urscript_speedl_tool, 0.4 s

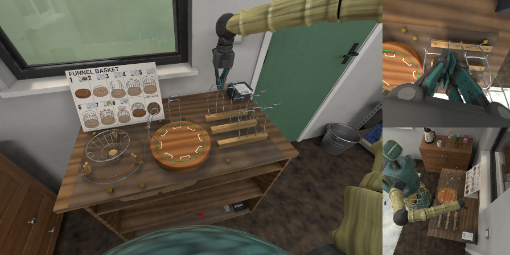R 134 387 687, 0 100 -2, 100 0 5, 2. Base. Head -9 44. Camera 1459, 0 70 71, 100 0 0

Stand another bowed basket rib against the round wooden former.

speedl(in_tool([0.001, -0.001, -0.034, 0.00, 0.00, 0.00]), a=5)
rq_move(255)
set_base([0.000, 0.000, 0.000])
set_head([0.00, 0.00])
